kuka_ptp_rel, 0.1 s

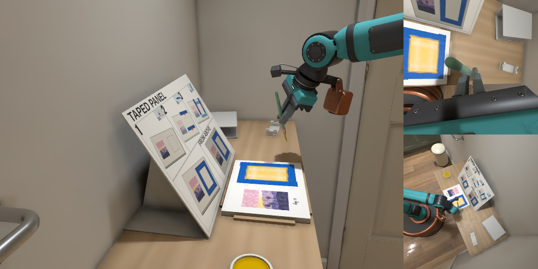R joints -5 -16 118 -1 48 124, 600 39 138, 50 2 -87, 76 -49 42, 10. Camera 94 714 409, 75 -56 -36, -61 -79 -6

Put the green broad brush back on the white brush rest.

PTP_REL {A1 0.24, A2 1.30, A3 -0.57, A4 -4.44, A5 -0.17, A6 -2.07}
GRIP(0.0)
